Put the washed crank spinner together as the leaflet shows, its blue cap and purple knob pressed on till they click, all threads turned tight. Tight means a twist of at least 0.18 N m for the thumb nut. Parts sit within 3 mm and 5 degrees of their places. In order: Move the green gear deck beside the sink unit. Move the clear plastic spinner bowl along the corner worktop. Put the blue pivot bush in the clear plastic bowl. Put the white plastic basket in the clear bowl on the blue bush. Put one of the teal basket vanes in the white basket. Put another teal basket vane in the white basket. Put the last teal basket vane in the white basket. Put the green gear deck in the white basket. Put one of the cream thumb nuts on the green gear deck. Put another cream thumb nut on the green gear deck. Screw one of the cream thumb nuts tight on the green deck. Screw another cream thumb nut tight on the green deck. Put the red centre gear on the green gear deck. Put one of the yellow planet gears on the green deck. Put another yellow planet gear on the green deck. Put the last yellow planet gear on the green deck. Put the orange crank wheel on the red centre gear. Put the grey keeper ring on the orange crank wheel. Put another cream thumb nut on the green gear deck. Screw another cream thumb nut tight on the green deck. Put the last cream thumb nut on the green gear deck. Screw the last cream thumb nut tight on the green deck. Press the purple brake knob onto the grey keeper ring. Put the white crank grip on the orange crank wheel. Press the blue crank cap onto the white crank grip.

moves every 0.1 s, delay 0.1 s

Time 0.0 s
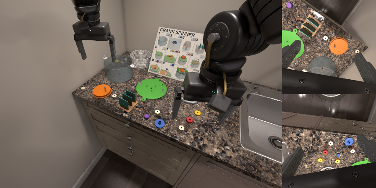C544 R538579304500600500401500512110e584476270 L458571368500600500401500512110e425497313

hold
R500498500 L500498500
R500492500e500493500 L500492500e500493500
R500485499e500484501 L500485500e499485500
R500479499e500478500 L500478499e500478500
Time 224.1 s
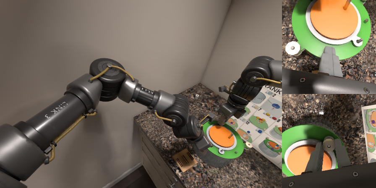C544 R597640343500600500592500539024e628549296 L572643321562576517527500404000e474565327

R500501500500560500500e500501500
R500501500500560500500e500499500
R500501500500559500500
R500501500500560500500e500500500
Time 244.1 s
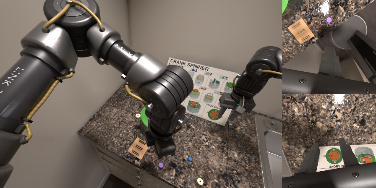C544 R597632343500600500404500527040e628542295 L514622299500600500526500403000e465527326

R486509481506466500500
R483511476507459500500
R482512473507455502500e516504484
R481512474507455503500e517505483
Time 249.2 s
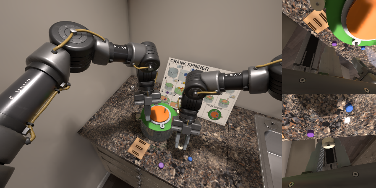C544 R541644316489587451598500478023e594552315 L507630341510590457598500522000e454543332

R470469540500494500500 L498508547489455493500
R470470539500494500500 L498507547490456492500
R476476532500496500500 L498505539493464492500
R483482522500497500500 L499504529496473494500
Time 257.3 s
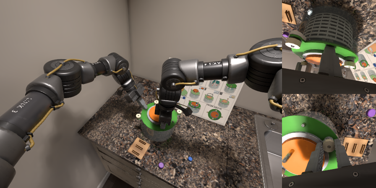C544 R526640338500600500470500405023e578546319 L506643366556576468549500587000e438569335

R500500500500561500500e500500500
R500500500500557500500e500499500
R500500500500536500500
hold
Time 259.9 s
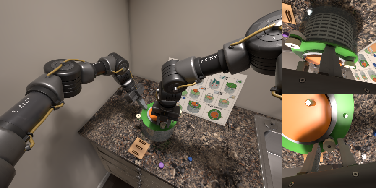C544 R526640338500600500597500478035e570533317 L506643366556576468549500587000e438569335

R500500500500443500500e501500500
R500499500500442500500
R501500500500443500500e502501500
R500500501500443500500e501500500
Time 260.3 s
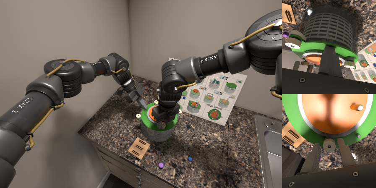C544 R525640338500600500582500557035e570532317 L506643366556576468549500587000e438569335

R500501500500443500500e503504501
R500500501500442500500
R501500500500443500500e501501500
R500499501500442500500
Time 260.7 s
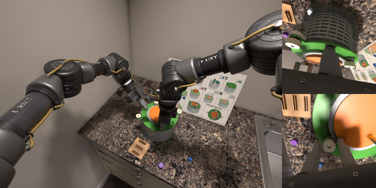C544 R526640338500600500513500599035e570533317 L506643366556576468549500587000e438569335

R500500500500442500500e501501500
R500500500500443500500
R501501500500443500500
R500500500500446500464
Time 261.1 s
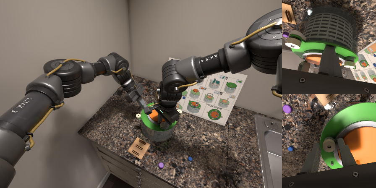C544 R526640338500600500435500576035e570532316 L506643366556576468549500587000e438569335

R500499500500466500500
R500500500500488500500
R500500501500498500500
R500500501500504500500
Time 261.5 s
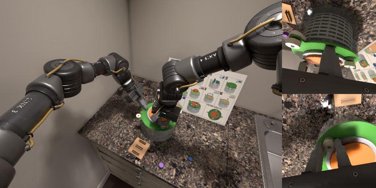C544 R526640338500600500410500544024e568529316 L506643366556576468549500587000e438569335

R500500501500524500500
R500500501500546500500
R500500501500557500500
R500500501500559500500
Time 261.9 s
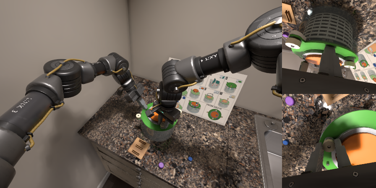C544 R526640338500600500437500578024e569531316 L506643366556576468549500587000e438569335

R500500500500560500500
R500500500500560500500
R500500500500560501500
R500500500500560501500
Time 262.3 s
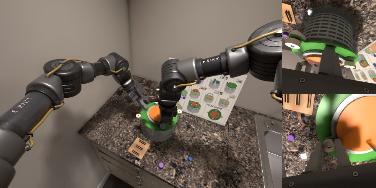C544 R526640338500600500519499598024e573537317 L506643366556576468549500587000e438569334

R500500500500560500500e507510501
R500500500500559500500
R500500500500559500500
R500500500500559501500
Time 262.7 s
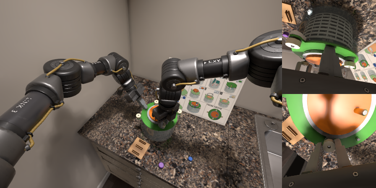C544 R526640338501600501588499548024e576542318 L506643366556576468549500587000e438569335

R500500500500560501500e504511501
R500500500500560501500e501501500
R499500500500560500500e500499500
R499500500500560500500e499498500
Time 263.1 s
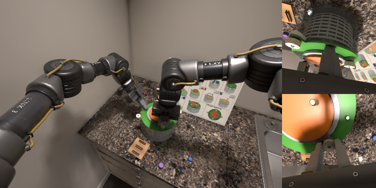C544 R526640339500600500593500464024e577546319 L506643366556576468549500587000e438569335

R499500500500559501500
R499500500500559501500e500500500
R499500500500560501500e500500500
R499500500501559500500e499499500
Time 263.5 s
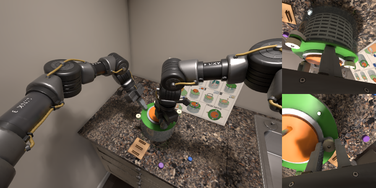C544 R526640338500600500532500405024e577547319 L506644366556576468549500587000e438569335

R499500500501559500500e500501500
R499500500500559501500e500497499
R499500500500560501500e500500500
R499500501501559500500
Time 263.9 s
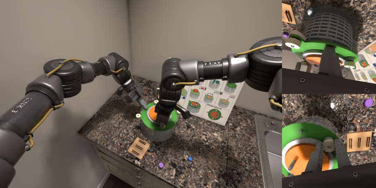C544 R526640338500600500449500414024e577546319 L506643366556576468549500587000e438569335

R499501501501560500500e502502500
R500501501501556500500e499500500
R500500501500535500500
R501500501500514500500
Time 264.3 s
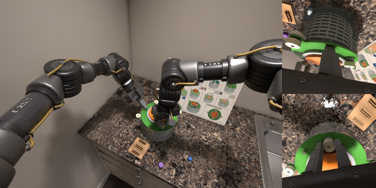C544 R525641338500600500403500477024e578548319 L506644366556576468549500587000e438570335

hold
hold
L500502500
R500500501500500500512
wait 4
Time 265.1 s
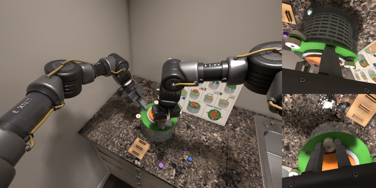C544 R525641338500600500402500483024e578549319 L506644366556576468549500587000e438570335

hold
hold
hold
R501501500500496500500
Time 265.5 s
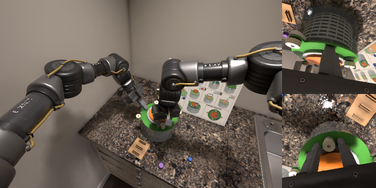C544 R525641338500600500402500483036e578548319 L506644366556576468549500587000e438570335

R501501500500476500500
R500500501500454500500e495488499
R500500500500443500500
R500499500500441500500
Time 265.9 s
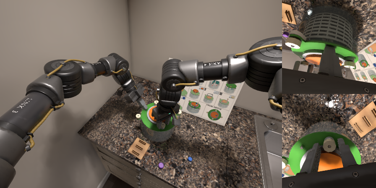C544 R525641339500600500419500442036e577546319 L506643366556576468549500587000e438569335

R500500500500441500500e494485498
R500500501500440500500
R500500500500440500500
R500500500500440500500
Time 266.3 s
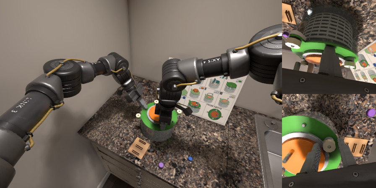C544 R525640338500600500492500400036e575539318 L506643366556576468549500587000e438569335

R500500501500441500500e491485498
R500500501500441500500
R500499500500441500500
R500500500500441500500e497496499
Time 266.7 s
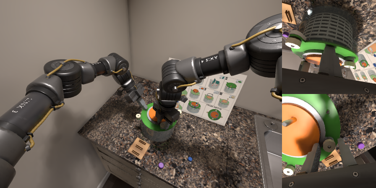C544 R526640338500600500571500430036e571534317 L506643366556576468549500587000e438569335

R500500501500441500500e500500500
R500500501500440500500
R500500500500440500500e500497499
R500500500500441500500e502501500
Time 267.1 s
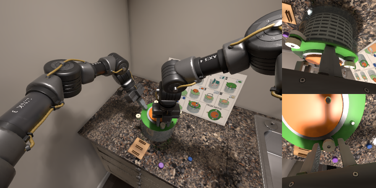C544 R525640339500600500600500509036e570533317 L506643366556576468549500587000e438569335

R501501500500441500500e503504501
R501500501500441500500
R500500500500441500500e501500500
R499499500500440500500
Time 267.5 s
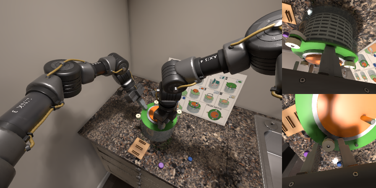C544 R526640338500600500558500581036e570533317 L506643366556576468549500587000e438569335

R500500500500440500500e502501500
R500500501500441500500e501501500
R501501500499441500500e502501500
R500500501500441500500e499499500
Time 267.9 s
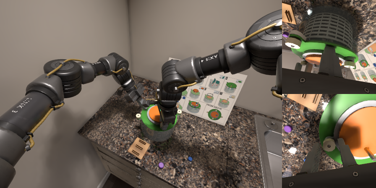C544 R526640338500600500476500597036e570532317 L506643366556576468549500587000e438569335

R500500501500440500500e500500500
R500500500500444500464
R500500500500465500500
R500500500500486500500
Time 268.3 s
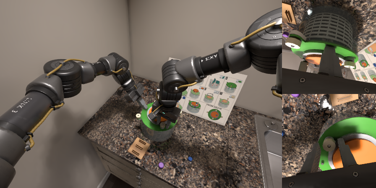C544 R526640338500600500413500549036e570532316 L506643366556576468549500587000e438569335

hold
hold
hold
R500500500500504500500
R500500500500524500500
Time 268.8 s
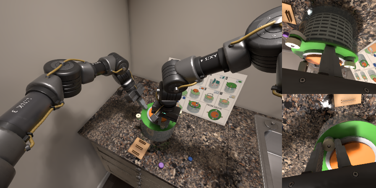C544 R525640338500600500410500544024e569531316 L506643366556576468549500587000e438569335

R500500500500546500500
R500500500500557500500
R500500500500559501500
R500500500500560501500
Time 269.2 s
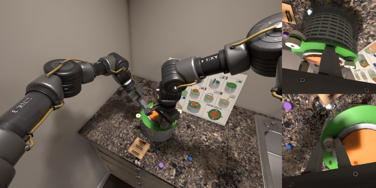C544 R525640338501600500447500585024e572535317 L506643366556576468549500587000e438569335

R500500501500559500500
R500500501500559500500
R500500501500560500500
R500500501500560500500e507510501
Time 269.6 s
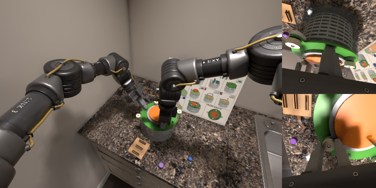C544 R525640338500600500530500595024e575541318 L506643366556576468549500587000e438569335

R500501501500560500500
R500500501501559500500
R500500501501560500500e504505500
R500500501500560500500e501501500
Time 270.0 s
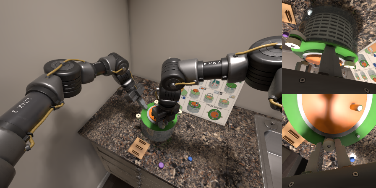C544 R526640338500600500593500538024e577546319 L506643366556576468549500587000e438569335

R500500501500560500500e499498500
R500500501500560500500e500499500
R500501501500560500500e502500500
R500501501500559500500e500499500
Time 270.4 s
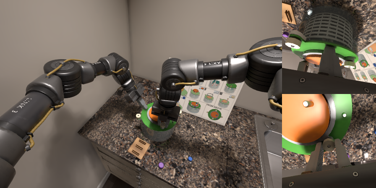C544 R525640338500600500588500453024e577546319 L506643366556576468549500587000e438569335

R500501501500559500500
R500501501500560500500e501500500
R501501501500559500500e500500500
R500501501500559500500e498497500
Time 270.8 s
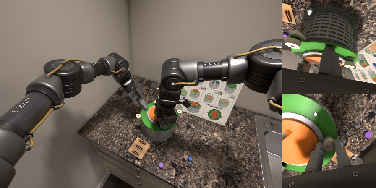C544 R525640338500600500521500402024e578547319 L506643366556576468549500587000e438569335

R500501501500559500500
R500501500500560500500e499500500
R500501500500560500500e499499500
R500501500500560500500
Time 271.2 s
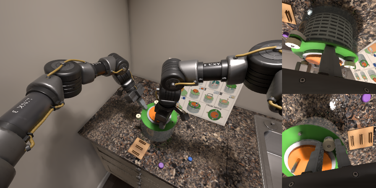C544 R525640338500600500440500420024e578547319 L506644366556576468549500587000e438569335

R500501500500556500500
R500501500500535500500
R500501500500514500500
hold
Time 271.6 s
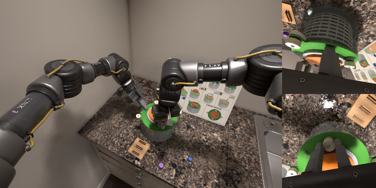C544 R525641338500600500402500481024e579550319 L506644366556576468549500587000e438570335

hold
hold
R500501500500500500512
hold
hold
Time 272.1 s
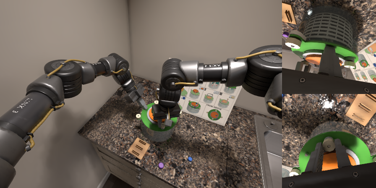C544 R525641338500600500401500484025e579551319 L506644366556576468549500587000e438570335

hold
R500499501500496500500
R500499501500476500500e499490499
R500500501500454500500
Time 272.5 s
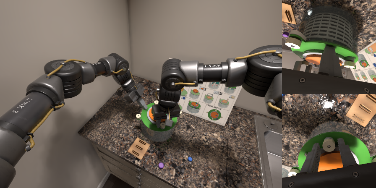C544 R525641338500600500403500477036e579551319 L506644366556576468549500587000e438569335

R500500500500443500500
R500499500500441500500e496485499
R501500500500440500500
R501500500500440500500
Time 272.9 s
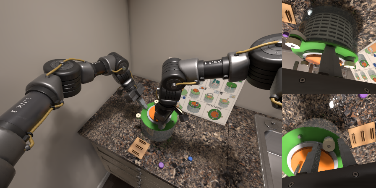C544 R525640338500600500450500414036e577544318 L506643366556576468549500587000e438569335

R500500500500440500500e492488499
R500500501500440500500
R500500501500441500500
R500500500500442500500e491487498
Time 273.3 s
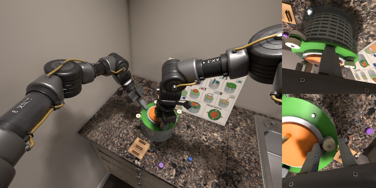C544 R526640338500600500534500406036e574539318 L506643366556576468549500587000e438569335

R500500501501441500500
R500500500500440500500e490485497
R500500500500441500500e495492498
R500500501500441500500
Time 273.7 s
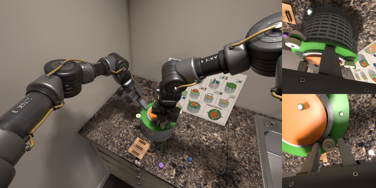C544 R526640338500600500594500465036e571534317 L506643366556576468549500587000e438569335

R501500501500441500500e500499500
R500499500500441500500
R500500500500440500500e502501500
R500500500500440500500e502502500
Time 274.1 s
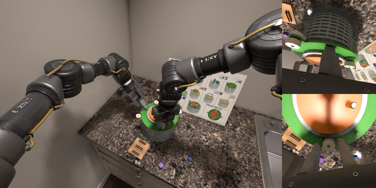C544 R525640338500600500588500548036e570532317 L506643366556576468549500587000e438569335

R501501501500441500500e503504501
R500500501500441500500
R500500500500440500500e500500500
R499500500500440500500e502502500
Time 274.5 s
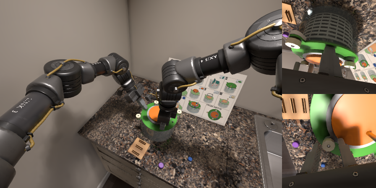C544 R525640338500600500520500598036e570532317 L506643366556576468549500587000e438569335

R500500500500441500500e501501500
R500500501500440500500e499499500
R500500501500440500500e499499500
R500500500500445500464
